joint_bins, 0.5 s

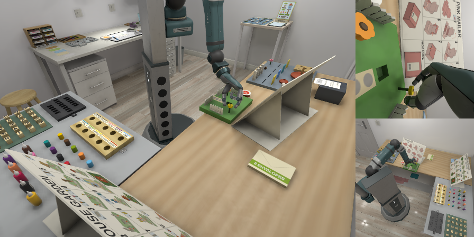R joints 86 61 103 -40 -50, 88 -617 868, -43 -47 -77, 67 -74 8, 20, tips 15 22 124, 16 72 125, 6 43 71. Torso joints 749. Base. Camera -388 -1205 1357, 27 74 -62, 93 -36 -2

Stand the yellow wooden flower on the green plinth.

128 122 131 131 129 55 128 128 128 128 128 128 128 129 129 128 128 128 128
